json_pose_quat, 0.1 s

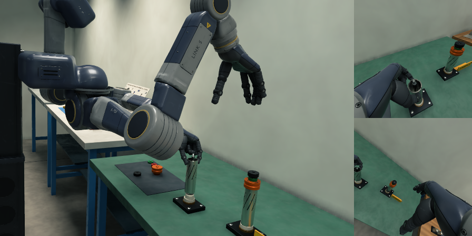R 374 -460 462, 0 0 -100, 100 0 0, 96, tips 15 -12 123, 21 106 124, 4 106 125, -13 107 122, -28 104 102. L 502 -136 180, -4 -47 -88, -100 8 0, 22, tips 15 -21 124, 14 -71 125, 7 -45 63, -10 -43 56, -22 -42 51. Base. Camera -160 -1034 549, 53 83 -19, 85 -53 8
{"right": {"position": [0.374, -0.460, 0.462], "rotation": [0.001, -0.707, -0.707, 0.000], "gripper": 0.096, "thumb": [0.015, -0.012, 0.123], "index": [0.021, 0.106, 0.124], "middle": [0.004, 0.106, 0.125], "ring": [-0.013, 0.107, 0.122], "little": [-0.028, 0.104, 0.102]}, "left": {"position": [0.502, -0.136, 0.180], "rotation": [0.179, 0.657, -0.714, 0.164], "gripper": 0.022, "thumb": [0.015, -0.021, 0.124], "index": [0.014, -0.071, 0.125], "middle": [0.007, -0.045, 0.063], "ring": [-0.010, -0.043, 0.056], "little": [-0.022, -0.042, 0.051]}, "base": [0.000, 0.000, 0.000]}

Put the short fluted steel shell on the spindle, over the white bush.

{"right": {"position": [0.374, -0.460, 0.463]}, "left": {"position": [0.502, -0.137, 0.179], "gripper": 0.006, "thumb": [0.017, -0.046, 0.117], "index": [0.018, -0.046, 0.118], "middle": [0.007, -0.045, 0.062], "ring": [-0.011, -0.043, 0.056], "little": [-0.021, -0.041, 0.051]}}
